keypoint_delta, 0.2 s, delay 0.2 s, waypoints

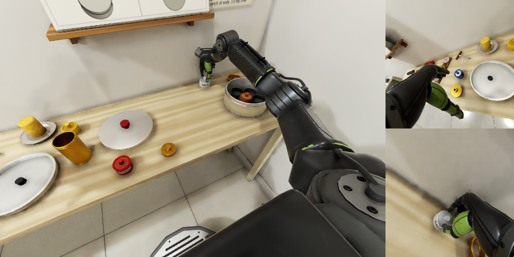R 59 403 682, -3 100 4, -42 -4 91, 20, tips 15 22 124, 15 72 126, 7 43 74, -10 40 66, -22 39 60. L -540 256 62, -2 100 2, 80 3 -60, 96, tips 15 12 123, 21 -106 124, 4 -106 125, -13 -107 122, -28 -104 102. Base. Camera 451, 0 75 66, 100 0 0

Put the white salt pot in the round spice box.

R499499501495500510506501487t500509500i500491499m500500500r500500500l501500500 L500500499500500501500500501 B500500500
